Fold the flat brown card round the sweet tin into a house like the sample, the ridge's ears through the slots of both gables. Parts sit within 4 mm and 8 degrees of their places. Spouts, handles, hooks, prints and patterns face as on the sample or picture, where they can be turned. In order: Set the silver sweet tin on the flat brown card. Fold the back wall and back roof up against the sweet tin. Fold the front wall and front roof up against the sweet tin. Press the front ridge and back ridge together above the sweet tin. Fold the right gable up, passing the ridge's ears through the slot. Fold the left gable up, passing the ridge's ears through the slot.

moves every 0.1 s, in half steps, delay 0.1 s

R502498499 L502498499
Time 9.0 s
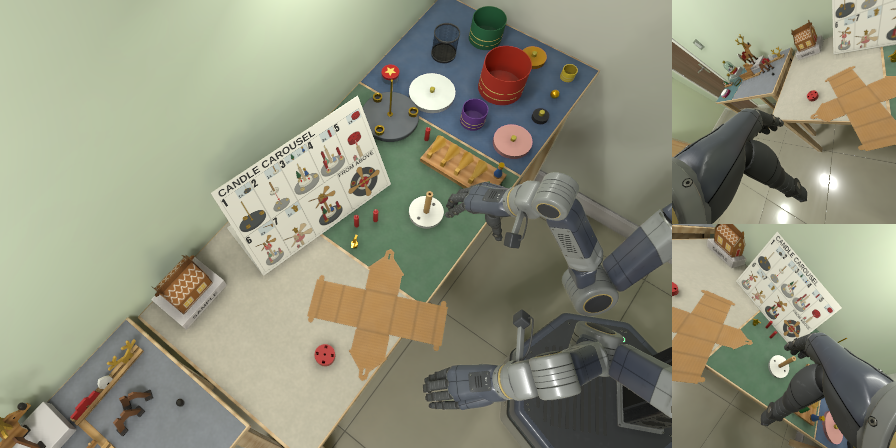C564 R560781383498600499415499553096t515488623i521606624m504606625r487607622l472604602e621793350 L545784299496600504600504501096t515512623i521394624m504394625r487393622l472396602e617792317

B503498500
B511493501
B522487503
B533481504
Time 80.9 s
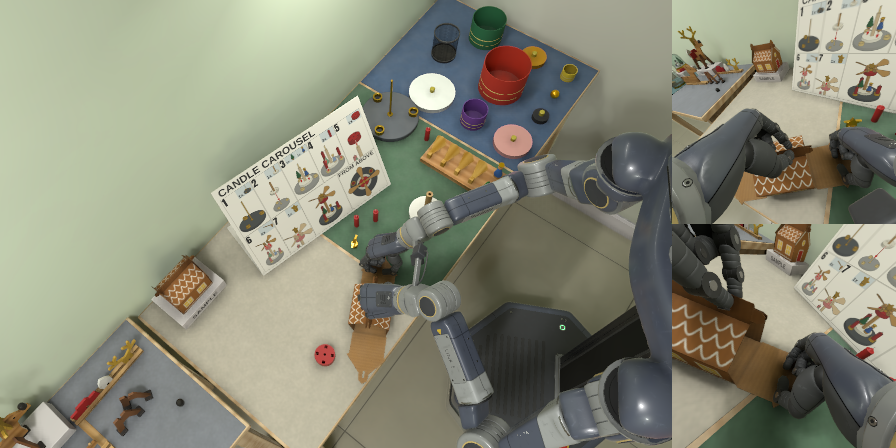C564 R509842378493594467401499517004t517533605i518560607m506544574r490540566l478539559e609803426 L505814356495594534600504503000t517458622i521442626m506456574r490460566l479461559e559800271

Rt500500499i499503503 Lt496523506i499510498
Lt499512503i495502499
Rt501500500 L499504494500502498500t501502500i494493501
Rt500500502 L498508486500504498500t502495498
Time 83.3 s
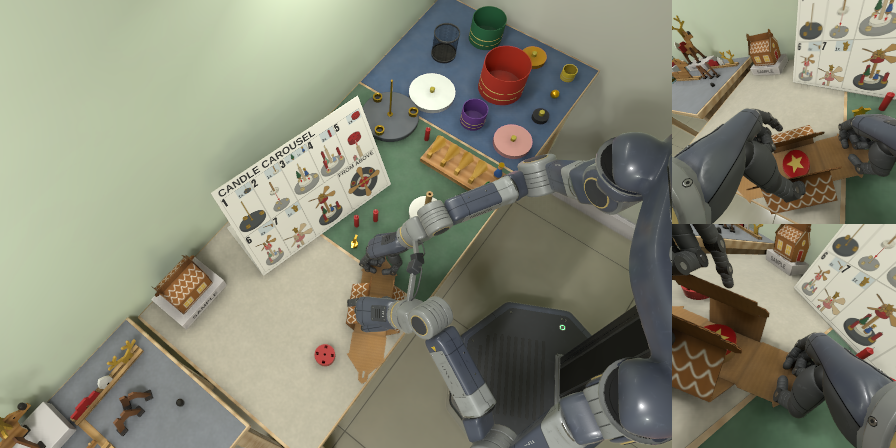C564 R509842378493594466401499517004t518534606i518561608m506544574r490540566l478539559e609803426 L504819350501594534600500498063t516508621i516404624m506456574r490460566l479461559e563802267

Lt499487503i500503501
L500498500t500489503r500499500
Lt500492501
Rt500500501i500499500
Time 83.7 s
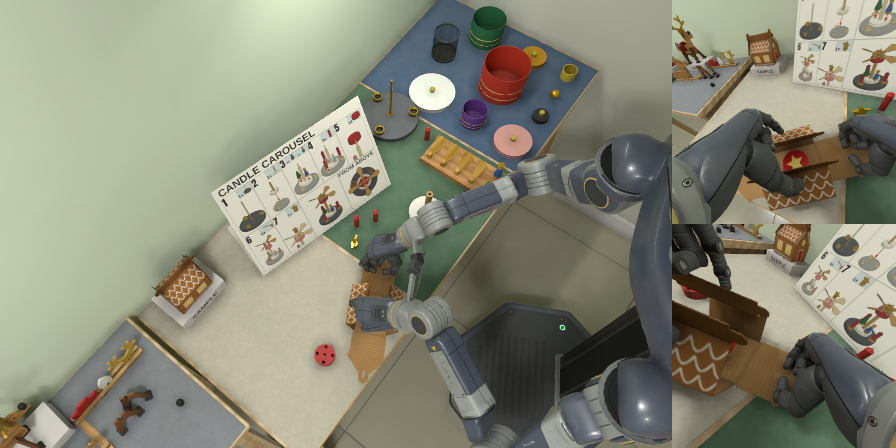C564 R509842378493594467401499517004t518533606i518561608m506544574r490540566l478539559e609803426 L504818350501594534600500498052t515499624i515409625m506456574r490460566l479461559e563802267

Rt500503499i501496498m500500498r500500498l501501498 Lt499496500
Rt500506498i501493497m500500497r500500497 Lt499499500r500501500
Rm500500497l501500497 L502498500t499501500e495494495
Ri500497499m500500497r500500497l500500498 L502494500
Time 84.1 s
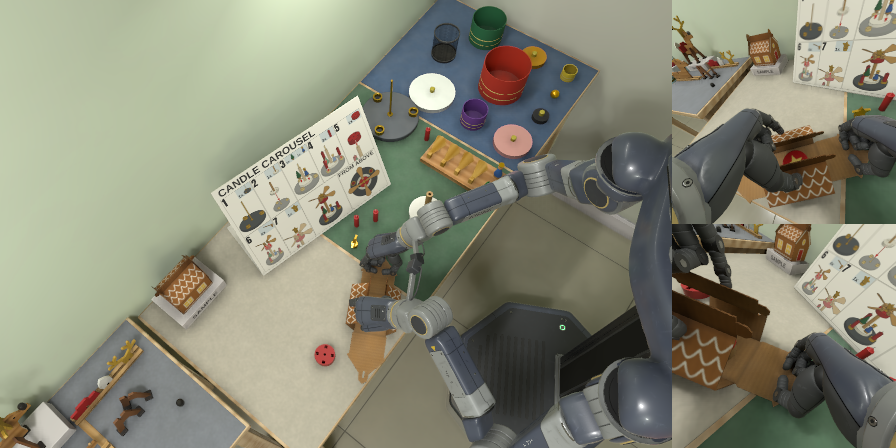C564 R509842378494594467401499517000t518535604i519558606m506544572r490540564l479540558e609803426 L504818350501594534600500498047t515495624i515410625m506456574r490459566l479461559e563802267

Rt500500501i500501501m500500497r500500497l500500498 L502488498
Rt499498502i499503502m500500497l500500498 L502486500t500501500
Rt499497502i499504502m500500497r500500497l500500498 L502486500
Rt499496502r500501499l500501499 L500486500
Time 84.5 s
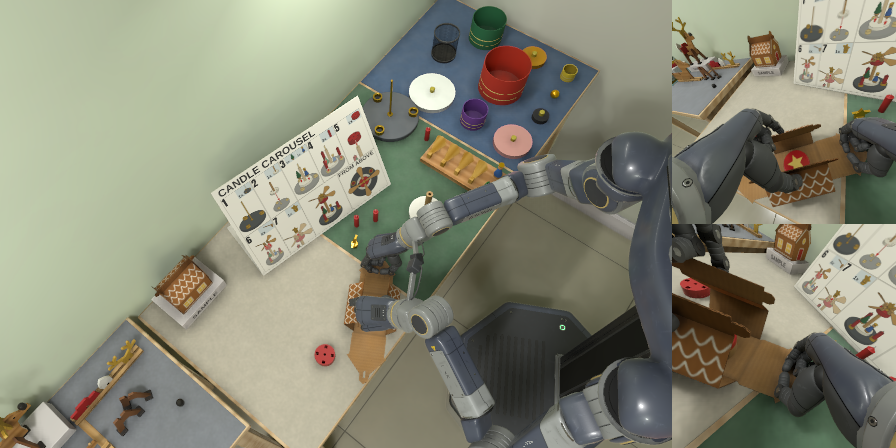C564 R509842378494594467401499517000t518539604i519555605m507544568r490540561l479540555e609803426 L504816350501594534600500498048t515496624i515410625m506456574r490460566l479461559e562801266

Rm500500501 L500486500
Ri499503502r499501502l500500501 L502484500
Rm500500503l500499502 L502484500
Rt499497502m500500503r500500503l500499502 L502486500502500500500
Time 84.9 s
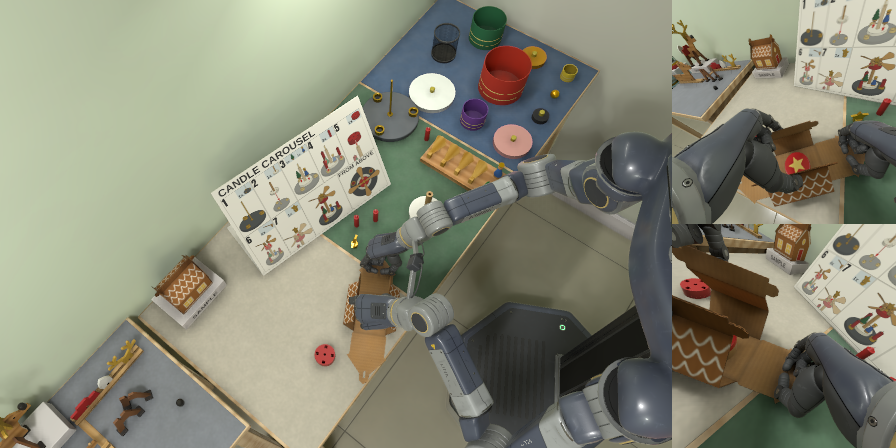C564 R509842378493594467401499517000t518538604i519557606m507544568r490541560l479540554e609803426 L504813350501594534600500498049t515497624i515409625m506456574r490460566l479461559e560799267

Ri499503502l501500502 L502486498504502499500
Rm500500502 L501486496510506500500
Rt500497502r500500501l501500501 L501486494516510499500
Rm500500501l500500501 L503490493524514498500
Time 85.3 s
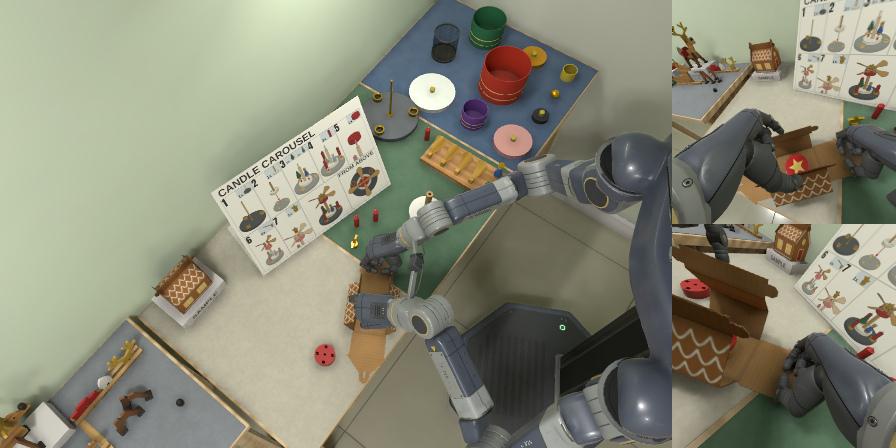C564 R509842378493594466401499517000t518537604i519557606m507544571r490541563l479540557e609803426 L504810350501593538600500496049t515497624i515410625m506456574r490460566l479461559e560800266

Rm500500501r500499501 L503492493526514498500
L503494491526514498500
L503494493522512498500
L501496496512506498500
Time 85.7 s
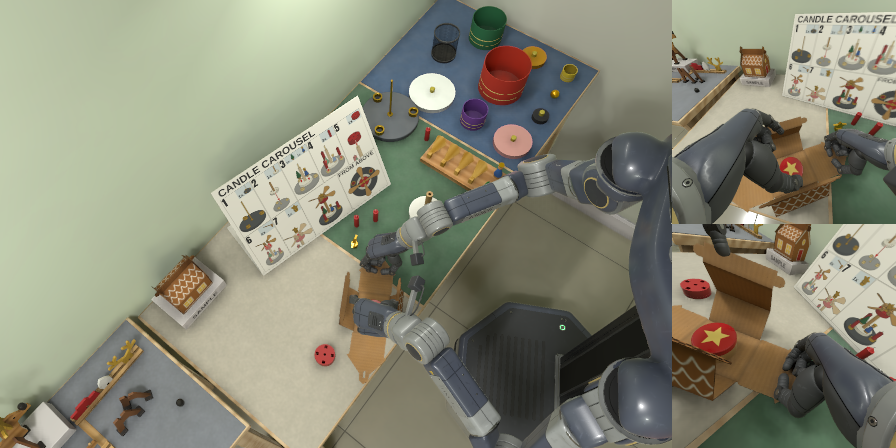C564 R509842378493594467401499517000t518537605i519558606m507544572r490540564l479540558e609803426 L505808349508584554599500485049t515497624i515410625m506456574r490460566l479461559e568804262

hold
Rm500500501l500499501
hold
L502504500
L502522502e510504498
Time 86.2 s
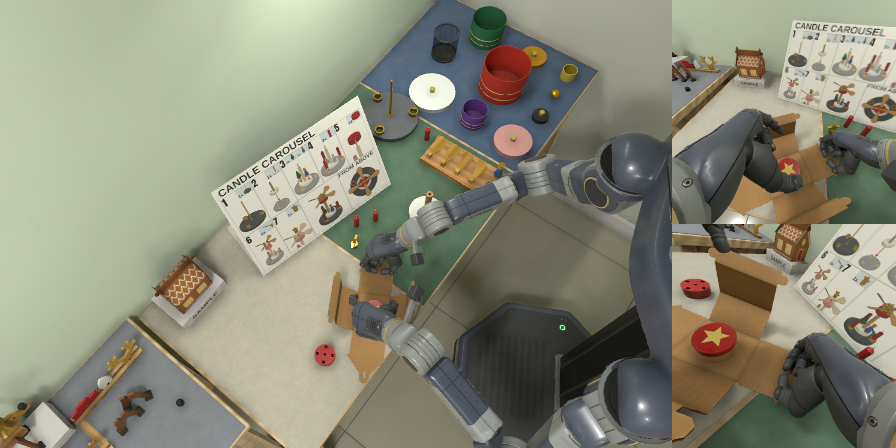C564 R509842378493594467401499517000t518537605i519558606m507543573r490540564l479539558e609803426 L505807348510581558598500483049t515497624i515410625m506456574r490460566l479461559e570804261

L500540502500498500500e520510501
L500554502e532518507
L500564502500498500500e536520510
L500564502e534518510
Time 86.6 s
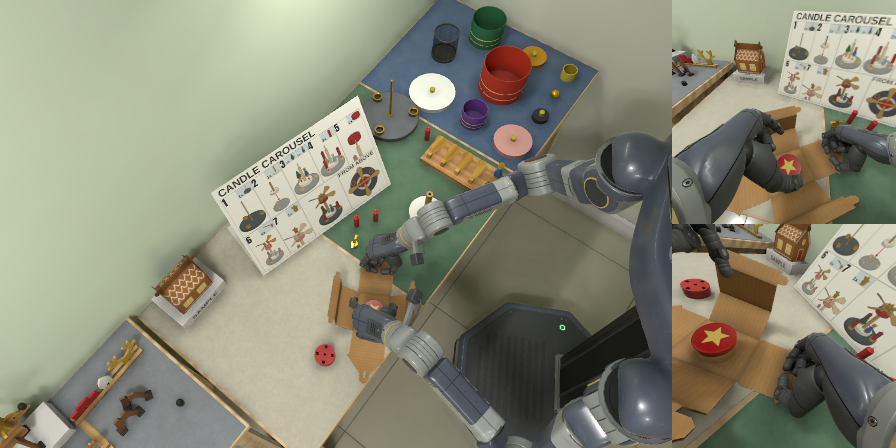C564 R509842378493594467401499517000t518537605i519558606m507543573r490540564l478539559e609803426 L505816349510581558599500483049t515497624i515410625m506456574r490460566l479461559e575807262

L500560502500498502500e530514509
L500548502
L502538502500498500500
L502532502
